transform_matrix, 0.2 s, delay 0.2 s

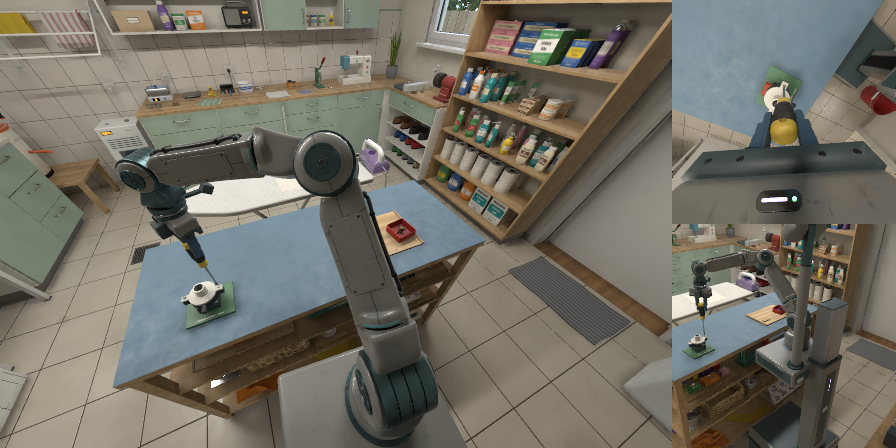R 465 363 261, -4 4 -100, -80 -59 1, 31. Base. Head -18 44. Camera 2 125 709, 68 -22 -70, -30 -95 0
matrix: 0.593 -0.805 -0.035 0.465 -0.804 -0.594 0.039 0.363 -0.052 0.005 -0.999 0.261; gripper: 0.031
base: 0.000 0.000 0.000
head: -0.308 0.770

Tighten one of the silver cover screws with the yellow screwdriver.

matrix: 0.999 0.003 -0.052 0.465 0.004 -1.000 0.009 0.362 -0.052 -0.009 -0.999 0.260; gripper: 0.022
